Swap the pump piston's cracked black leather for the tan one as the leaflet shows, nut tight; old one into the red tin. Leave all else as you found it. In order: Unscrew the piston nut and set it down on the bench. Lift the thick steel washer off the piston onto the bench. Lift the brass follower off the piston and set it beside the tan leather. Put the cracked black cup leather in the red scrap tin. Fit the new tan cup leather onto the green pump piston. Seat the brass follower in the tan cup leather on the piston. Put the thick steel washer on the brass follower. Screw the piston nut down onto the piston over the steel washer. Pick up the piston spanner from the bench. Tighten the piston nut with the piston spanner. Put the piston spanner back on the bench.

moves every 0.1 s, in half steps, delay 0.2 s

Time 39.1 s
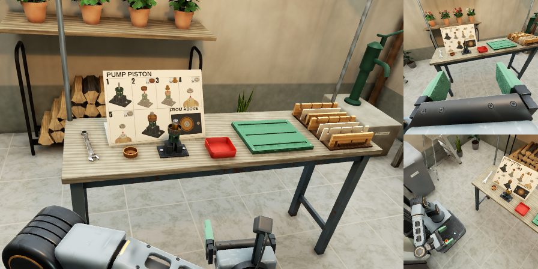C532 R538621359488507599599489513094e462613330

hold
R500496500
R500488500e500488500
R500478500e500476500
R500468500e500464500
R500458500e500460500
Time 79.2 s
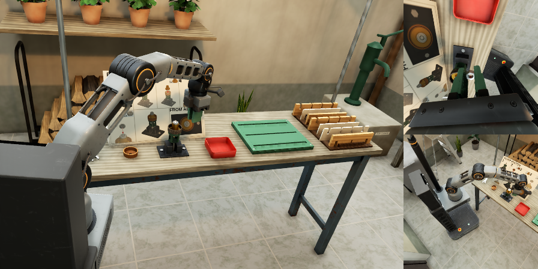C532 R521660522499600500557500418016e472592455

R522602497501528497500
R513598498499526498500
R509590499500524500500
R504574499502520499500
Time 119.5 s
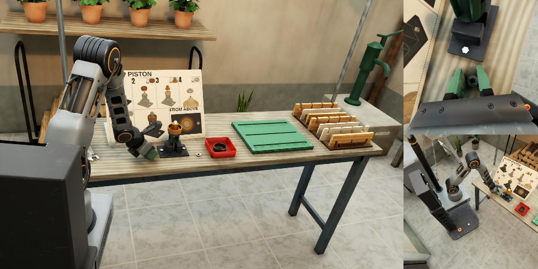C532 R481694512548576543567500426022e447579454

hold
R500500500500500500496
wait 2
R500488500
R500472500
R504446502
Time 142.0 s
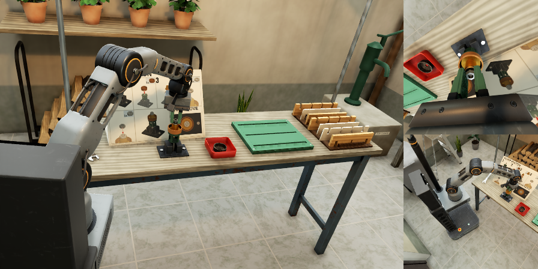C532 R500660524500600500400500509016e462584453

R500500500500614500500
R500500500500614500500
R500500500500614500500
R500500500500614500500
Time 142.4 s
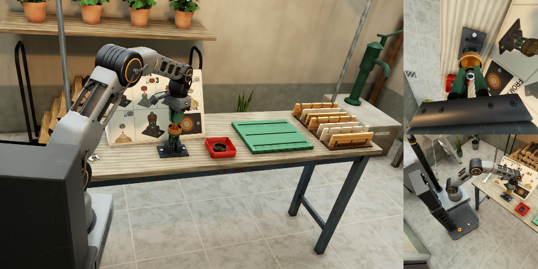C532 R500660524500600500440500580016e462584453

R500500500500614500500
R500500500500614500500
R500500500500614500500
R500500500500614500500
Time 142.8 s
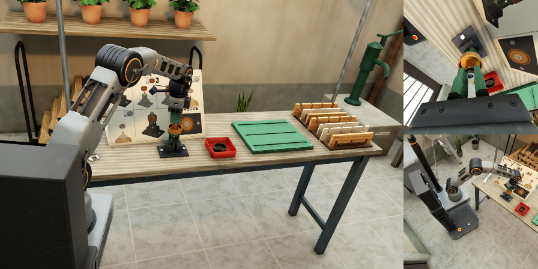C532 R500660524500600500530500596016e462583453

R500500500500614500500
R500500500500614500500
R500500500500616500500
R500500500500616500500
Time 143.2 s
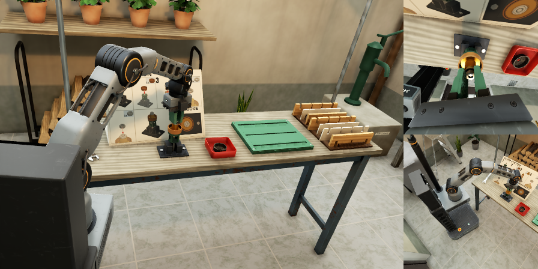C532 R500660524500600500586500551016e462583453

R500500500500606500510
R500500500500566500509
R500500500500526500500
hold
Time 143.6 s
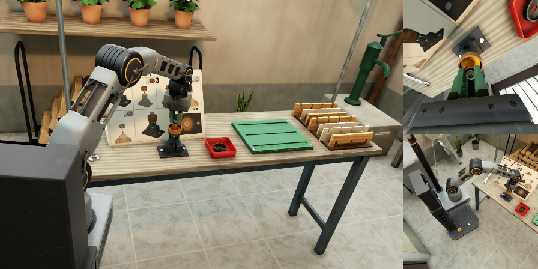C532 R500660524500600500597500476016e462583453

hold
hold
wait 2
R500500500500454500500
R500500500500408500500
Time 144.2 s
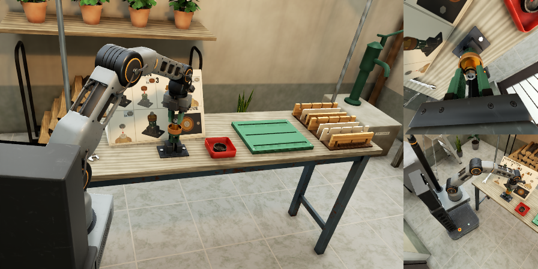C532 R500660524500600500596500471025e462583453

R500500500500388500500
R500500500500388500500
R500500500500388500500
R500500500500388500500
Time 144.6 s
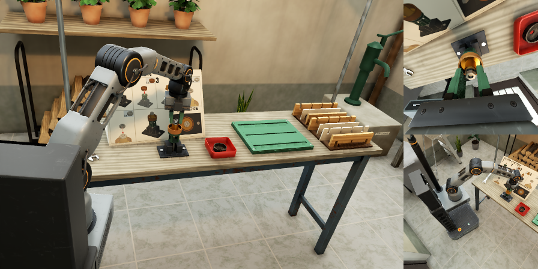C532 R500660524500600500597500523025e462583453

R500500500500388500500
R500500500500388500500
R500498500500386500500
R500498500500386500500
